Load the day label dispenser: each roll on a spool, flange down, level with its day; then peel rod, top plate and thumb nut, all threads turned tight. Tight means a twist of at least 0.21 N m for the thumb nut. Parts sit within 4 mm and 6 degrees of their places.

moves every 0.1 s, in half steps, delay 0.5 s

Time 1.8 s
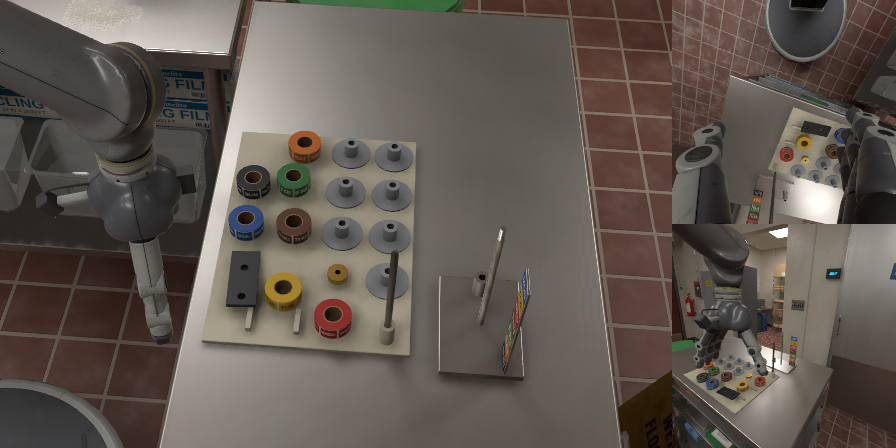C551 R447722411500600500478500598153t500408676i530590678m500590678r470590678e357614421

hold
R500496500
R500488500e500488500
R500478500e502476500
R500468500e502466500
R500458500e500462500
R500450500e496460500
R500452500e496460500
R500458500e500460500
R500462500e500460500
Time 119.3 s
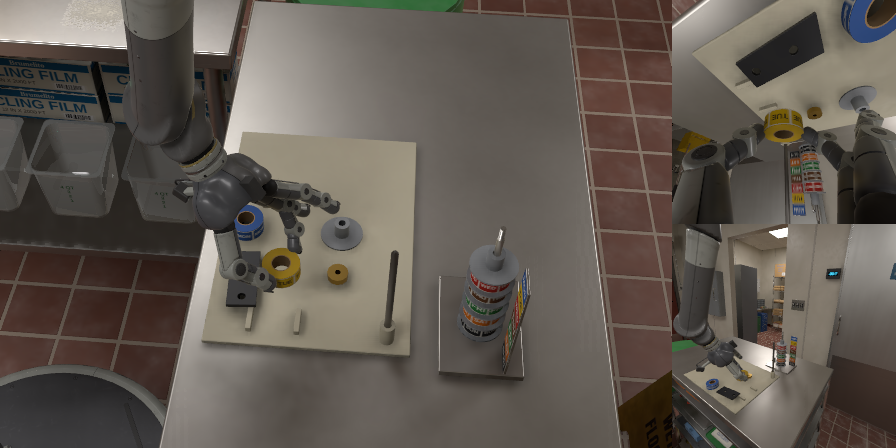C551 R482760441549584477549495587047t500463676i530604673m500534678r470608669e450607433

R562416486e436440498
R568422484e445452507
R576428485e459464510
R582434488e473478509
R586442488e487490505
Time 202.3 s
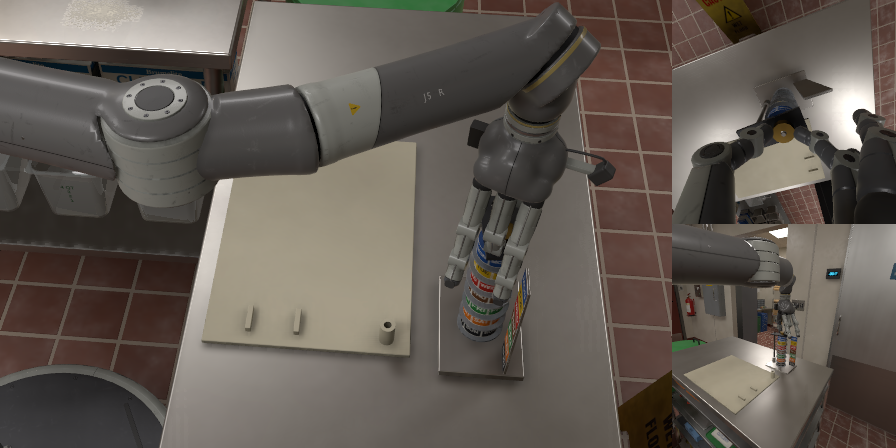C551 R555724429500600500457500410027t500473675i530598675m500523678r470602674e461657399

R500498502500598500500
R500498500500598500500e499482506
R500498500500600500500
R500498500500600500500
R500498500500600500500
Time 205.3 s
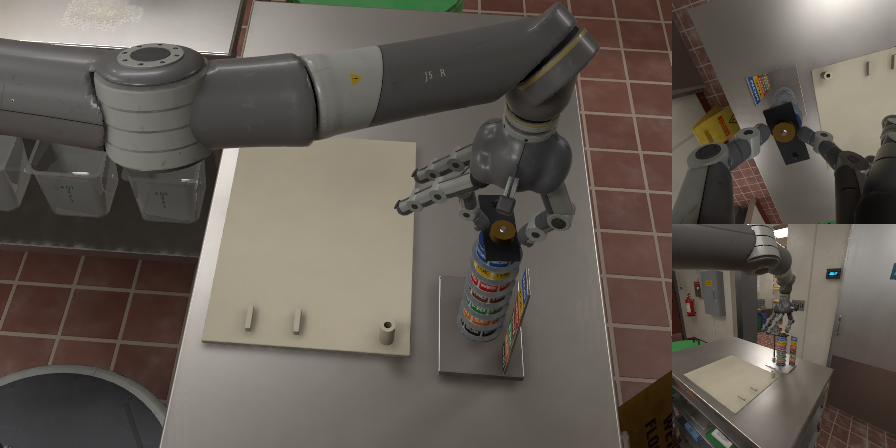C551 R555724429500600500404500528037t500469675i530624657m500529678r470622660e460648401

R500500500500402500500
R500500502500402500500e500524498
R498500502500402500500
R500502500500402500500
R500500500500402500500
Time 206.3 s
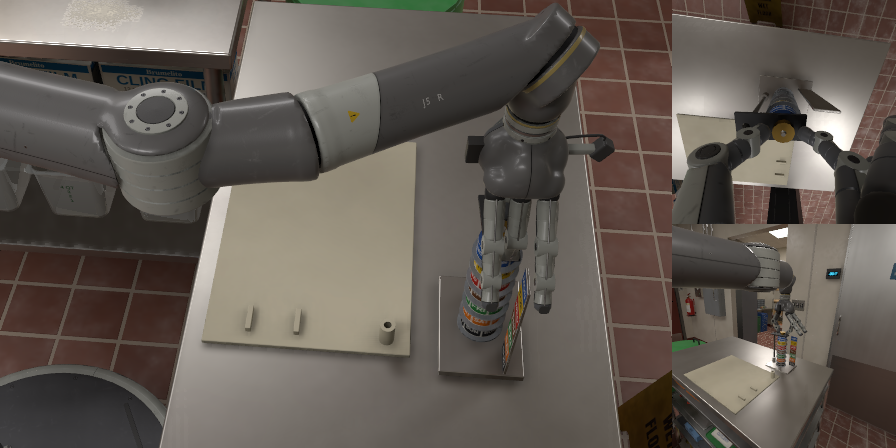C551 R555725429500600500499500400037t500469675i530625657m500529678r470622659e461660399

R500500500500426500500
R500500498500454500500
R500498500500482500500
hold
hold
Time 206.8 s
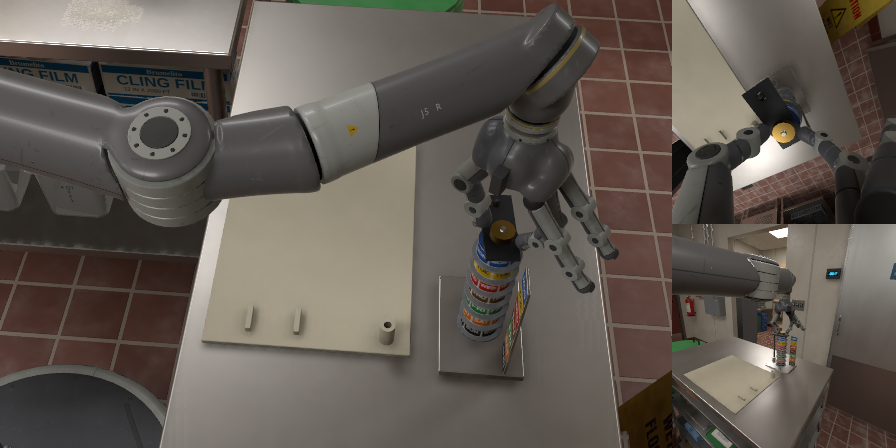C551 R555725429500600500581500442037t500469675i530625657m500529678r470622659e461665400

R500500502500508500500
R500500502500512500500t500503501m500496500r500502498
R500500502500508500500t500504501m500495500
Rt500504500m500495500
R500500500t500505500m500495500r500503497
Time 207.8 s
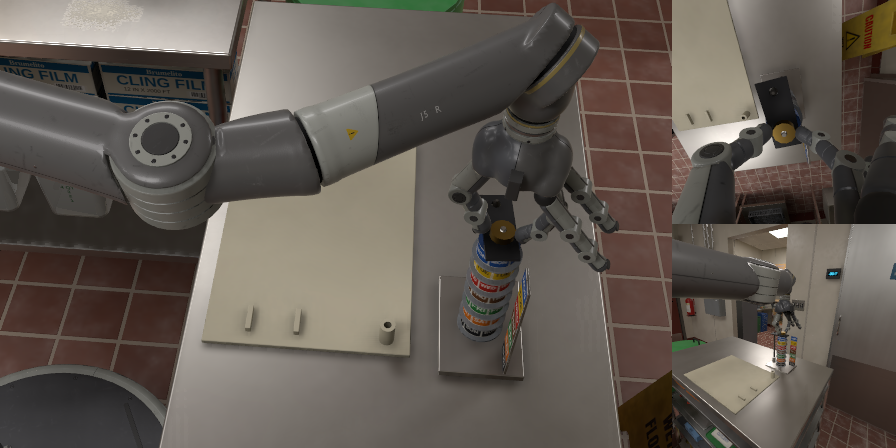C551 R555725429500600500596500471030t500472676i530624657m500525678r470621660e461667400

R500500500500522500500t500508497i500492506r500493506
R500500500500546500500t500509497i500492506m500486495r500492506e500494500
R498500500500572500500i500492506r500493505
R500500500500590500500i500492505r500495503e496488496
R500498500500598500500i500492505
R500498500500598500500i500492505r500501499
R498500500500600500500i500492505e498482496
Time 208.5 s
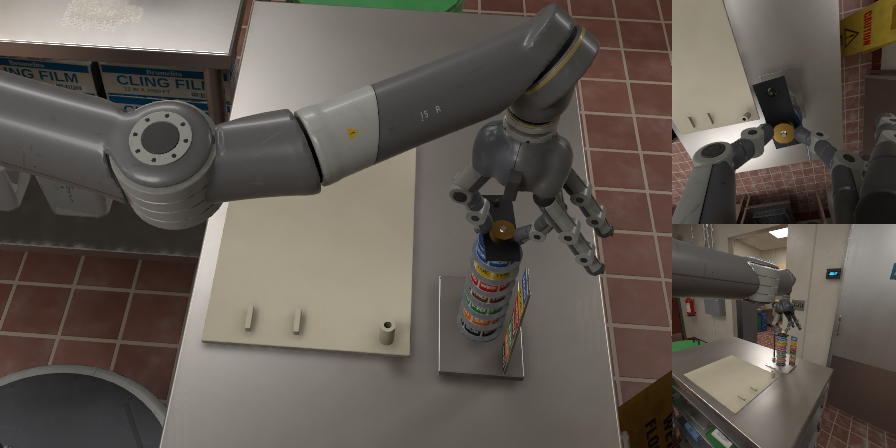C551 R555725429500600500593500464026t500474676i530618663m500523678r470616664e461666400

R498498500500596500500i500492505
R500498500500582500500
R500498500500566500500
R500498500500538500500i500499500
hold
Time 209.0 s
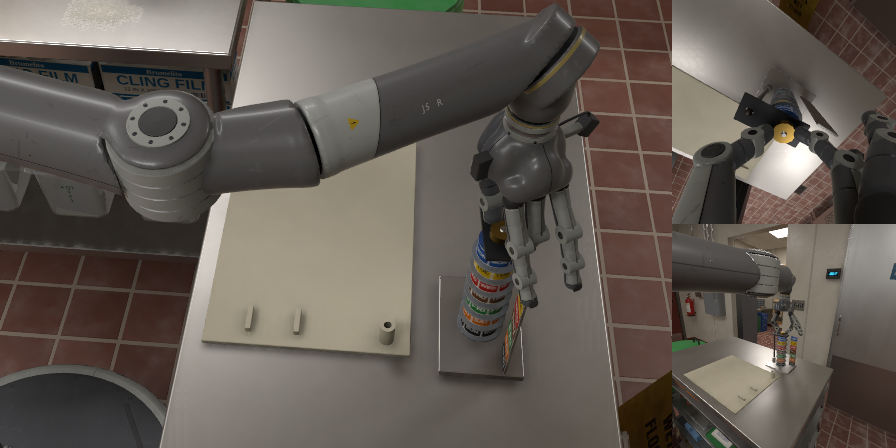C551 R555725429500600500535500406026t500474676i530606671m500523678r470603673e461662399

hold
Ri500499500
Ri500498501
hold
hold
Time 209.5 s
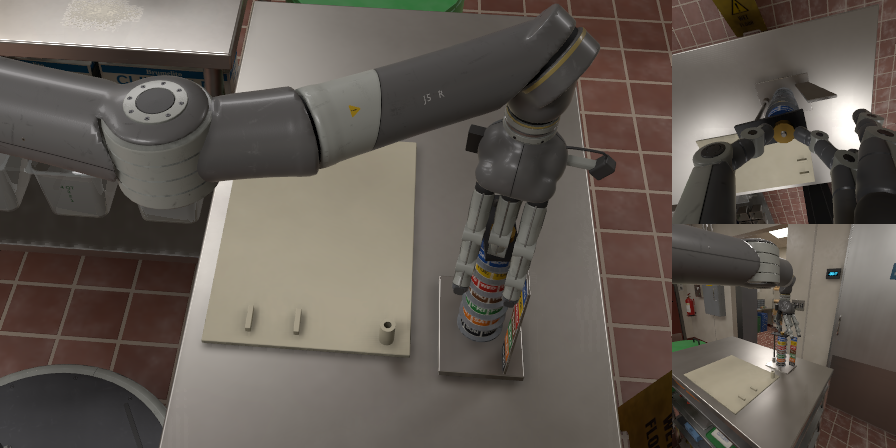C551 R555725429500600500468500405026t500474676i530598676m500523678r470603673e461657399

hold
R498498500500518500500t500515495i500502499m500477491r500507496e498502498
R498498500500534500500t500523491m500465484
R500496500500538500500t500525490i500501499m500463483r500506496
R500496500500540500500i500499500r500503498
R500498502500540500500
R500498500500540500500i500498501m500463482
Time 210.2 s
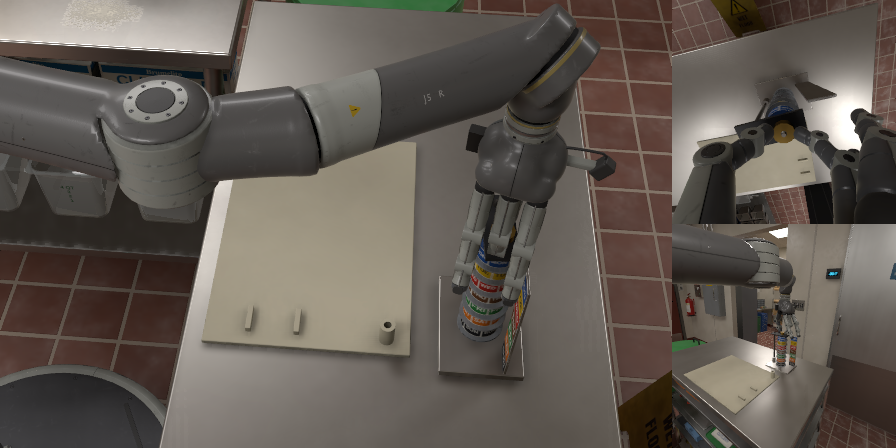C551 R555725429500600500467500406026t500474676i530596676m500523678r470603673e461657399

R500496500500540500500
R500498500500538500500
R500498500500538500500e498496500
R498498500498540500500
R500498500500540500500
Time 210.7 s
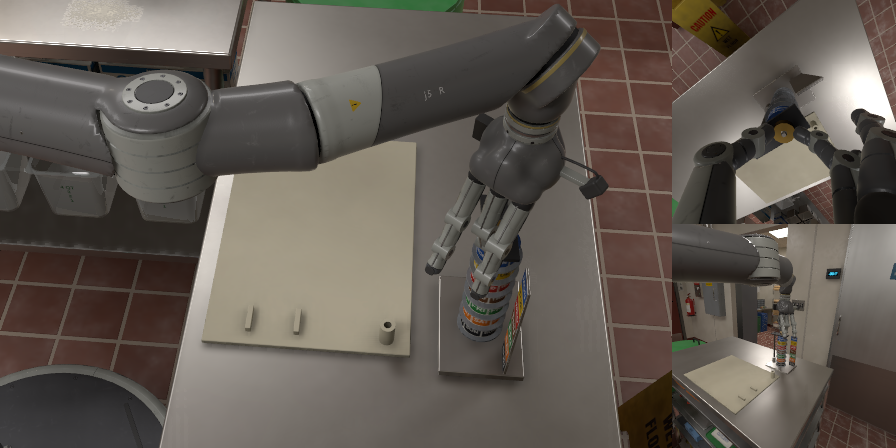C551 R555725429500600500432500426024t500475676i530596676m500523678r470606672e461656400

R500498500500538500500
R498496500500538500500
R500498500500540500500
R500498500500540500500
R500496500500540500500e500496502
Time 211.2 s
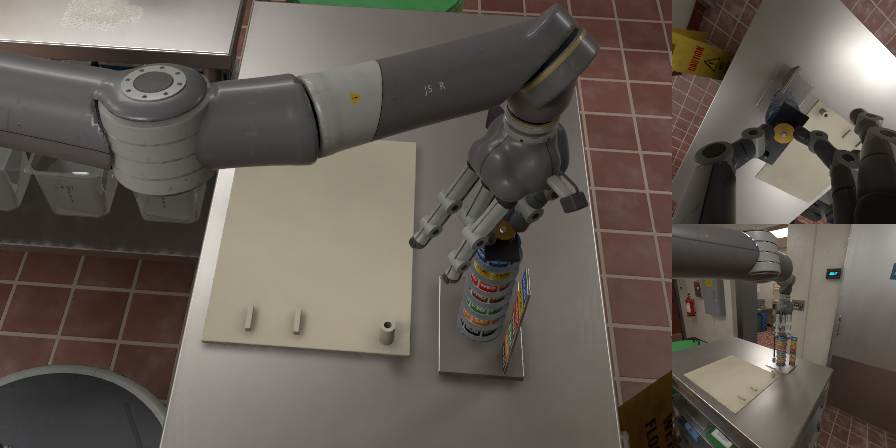C551 R555725429500600500410500457024t500475676i530595676m500523678r470606672e460654400

R500498500500540500500
R500498500500540500500
R500498500500540500500
R500498502500538500500
R500498500500524500500
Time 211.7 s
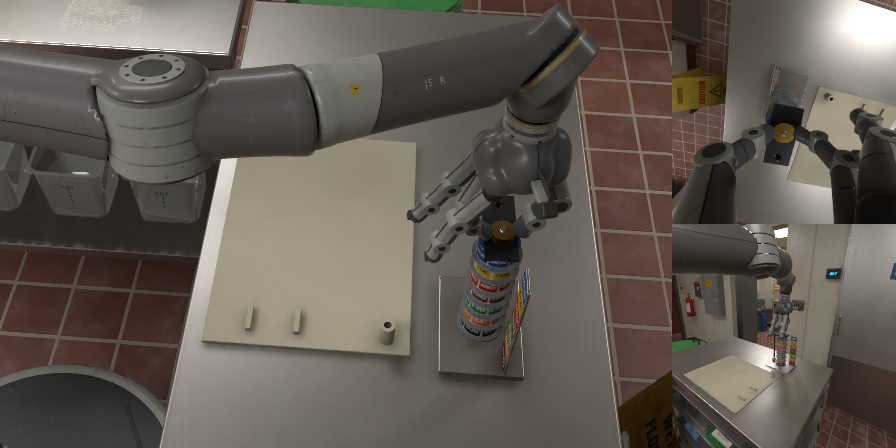C551 R555725429500600500400500493024t500475676i530595676m500523678r470606672e460651401

hold
hold
Rt500518493m500471488r500501499
Rt500506498m500490497r500501500
Rt500499500m500501500
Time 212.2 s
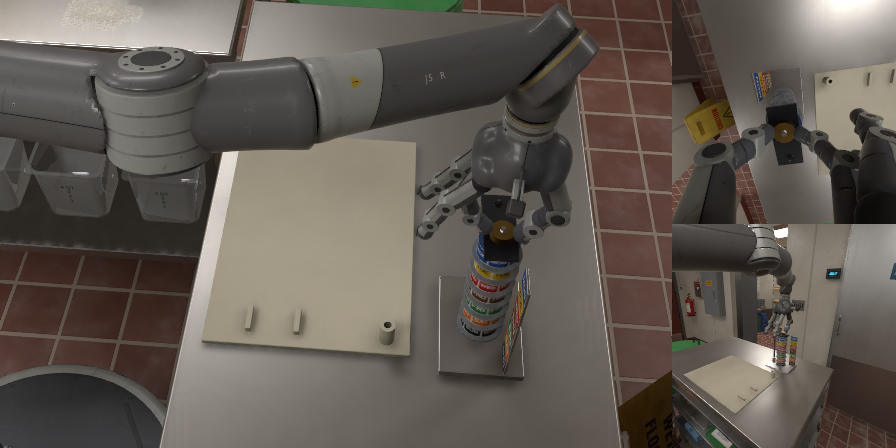C551 R555725429500600500404500528025t500475676i530595676m500523678r470606672e460649401

Rt500498500m500502500r500502499
Rt500497500m500502500
Rt500496500m500503500r500499501
Rt500492500i500515492m500506499r500508494
Rt500494500i500519489r500513490
Rt500496500i500523485r500512491
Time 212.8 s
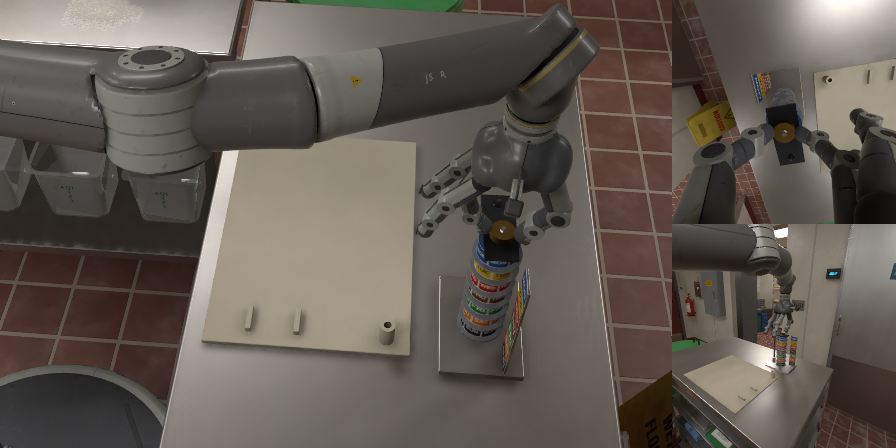C551 R555724429500600500404500529028t500474676i530595676m500525679r470606672e460649401

Rt500499500i500516489m500501500r500509493
R498496500i500511492r500505496
R498470500i500506495r500505496
R494444501t500495500i500503497m500504500
R466436503t500487500m500513500r500505496
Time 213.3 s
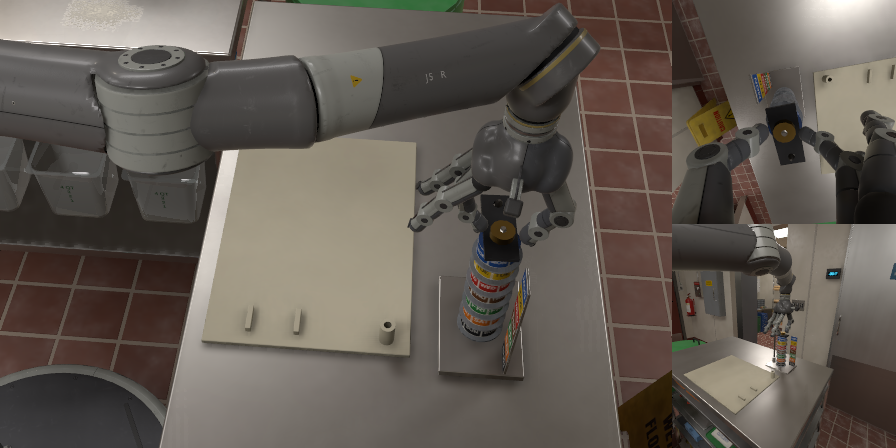C551 R555724429500600500404500530040t500467676i530606671m500530678r470610669e460649401

R435442504t500486500m500513500r500505495e460446440
R418450500m500510500r500505496e448446431
R411460502e444446436
R415468504t500498500e449452449
R425472505r500504496e455458462
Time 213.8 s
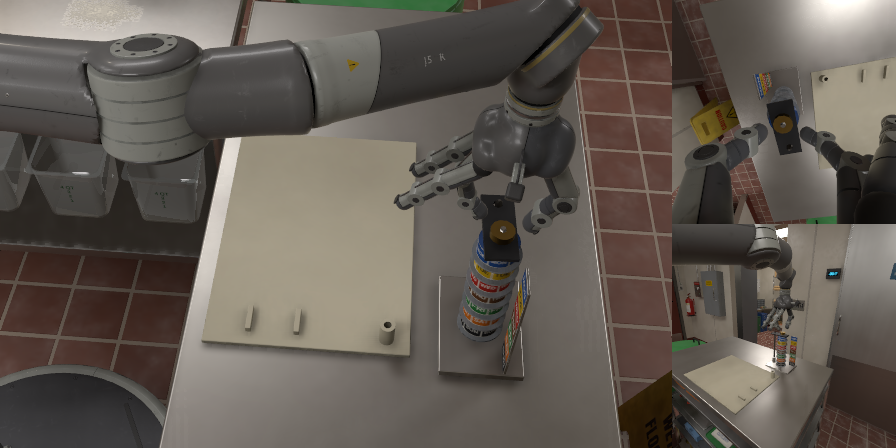C551 R553716429500600500405500530046t500465676i530623658m500533678r470620662e459645401

R447480503e468472475
R468488501e481484486
R486496501r500504496
R496500502
hold
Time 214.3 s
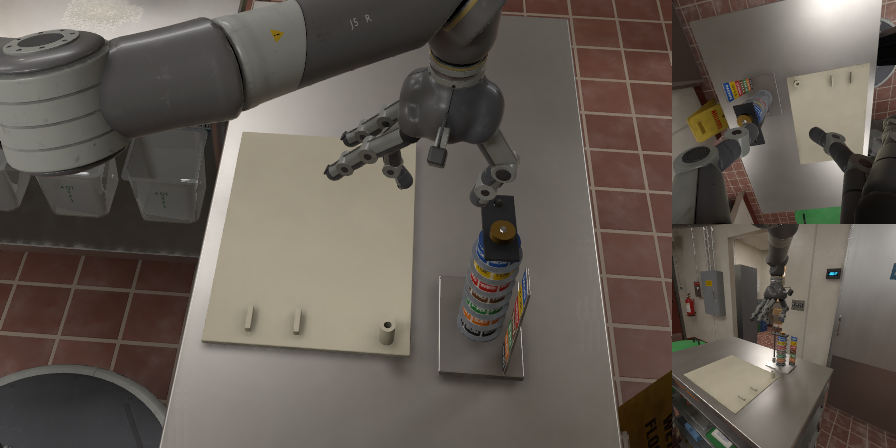C551 R533705429501600499405502530069t500453676i530624657m500545678r470622659e445629383

hold
hold
hold
hold
hold
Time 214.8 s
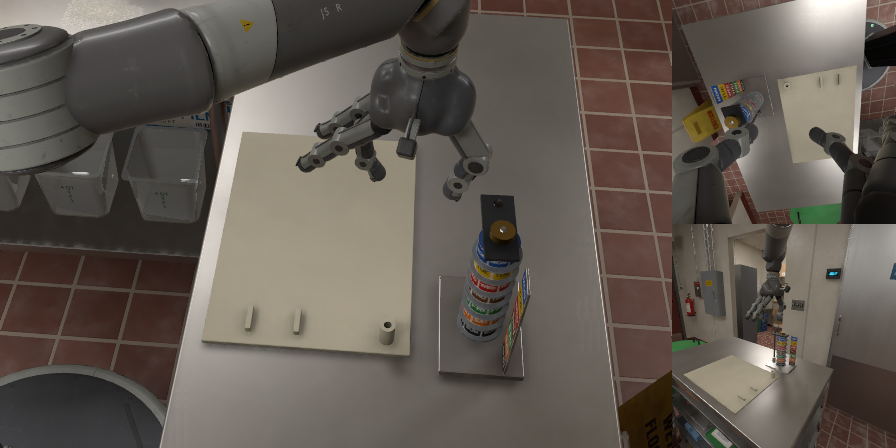C551 R525702430500600500405500530070t500453676i530624657m500545678r470622660e440625379

hold
hold
hold
hold
hold
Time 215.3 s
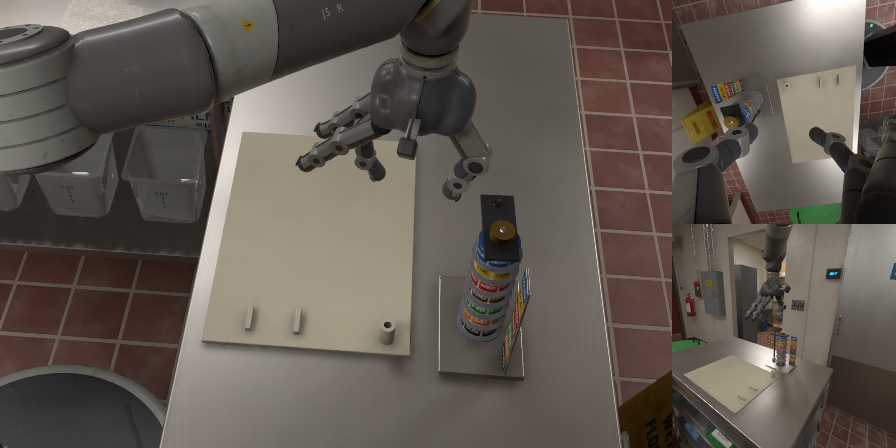C551 R525702430500600500405500530070t500453676i530624657m500545678r470622660e440625379

hold
hold
hold
hold
hold
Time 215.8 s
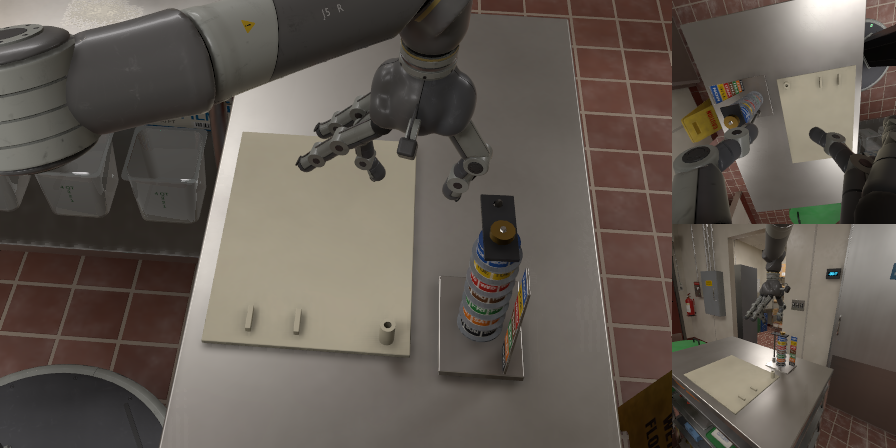C551 R525702430500600500405500530070t500453676i530624657m500545678r470622660e440625379

done
